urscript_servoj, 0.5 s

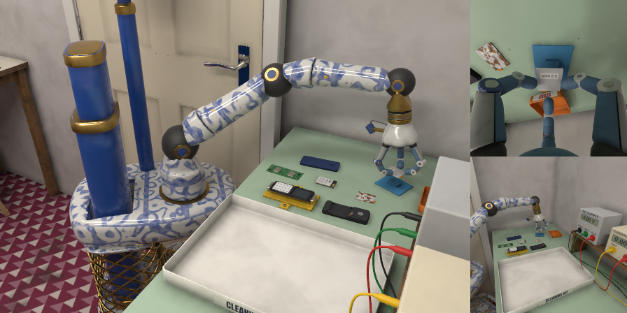R joints -3 53 -54 50 35 81 -36, 644 -232 51, 10 -19 -98, 99 1 10, 37, tips 0 -28 133, 24 15 133, -20 12 131. Torso joints 292. Base. Camera 53 -1119 698, 13 84 -52, 99 -16 -1
servoj([-0.0481, 0.9222, -0.9497, 0.8715, 0.6138, 1.4096, -0.6225])
rq_move(188)
set_thumb([0.000, -0.028, 0.133])
set_index([0.024, 0.015, 0.133])
set_middle([-0.020, 0.012, 0.131])
set_torso([0.292])
set_base([0.000, 0.000, 0.0000])

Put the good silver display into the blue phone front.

servoj([-0.2854, 0.6204, -1.0601, 1.4686, 0.5081, 1.1365, -0.9557])
rq_move(216)
set_thumb([0.000, -0.024, 0.131])
set_index([0.021, 0.009, 0.130])
set_middle([-0.020, 0.011, 0.130])
set_base([0.000, 0.000, -0.0003])
